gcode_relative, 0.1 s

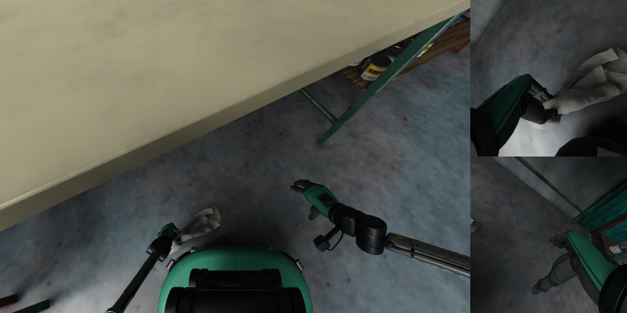R 387 -240 382, 4 3 -100, 92 38 5, 96, tips 15 -12 123, 21 106 124, 4 106 126, -13 107 122, -27 101 104. L 265 281 101, -28 -14 -95, -81 -50 32, 7, tips 16 -27 126, 23 -49 125, 4 -50 126, -13 -47 122, -28 -88 110. Base. Head 0 34. Camera 300 1 959, 42 0 -91, 0 -100 0

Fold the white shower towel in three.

T2 G91 G1 X0.0 Y0.0 Z0.0 A0.0 B0.0 C0.0 S0.5
M100 (base) -10.8 -6.4 0.0
